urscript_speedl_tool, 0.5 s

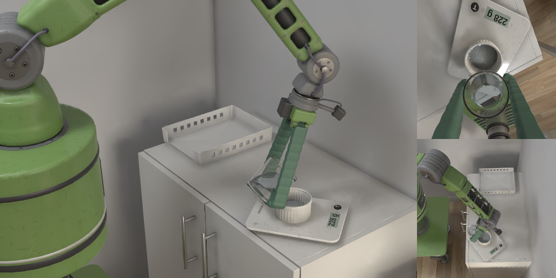R 119 845 1376, -30 95 -5, 17 0 -98, 81. Camera 937, -1 46 89, 100 3 0

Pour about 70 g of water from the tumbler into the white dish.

speedl(in_tool([-0.003, 0.000, 0.008, 0.01, -0.26, 0.00]), a=5)
rq_move(141)
